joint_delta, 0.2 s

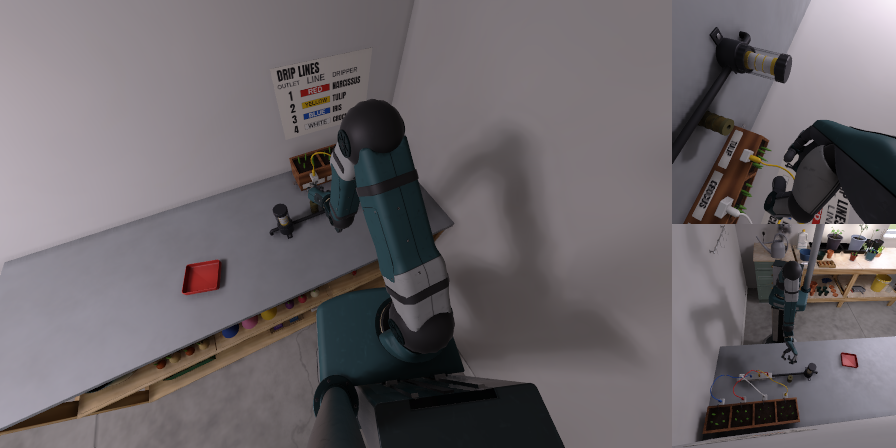R joints -19 41 131 -61 -70, 585 152 1066, 82 -32 -48, 38 92 4, 13, tips 17 27 106, 17 67 108, 7 43 74. Torso joints 806. Base. Camera 8 166 1742, 52 -6 -85, -10 -99 0

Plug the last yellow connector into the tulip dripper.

R504499559410458500t500499500i500501500m500500500 B500500500
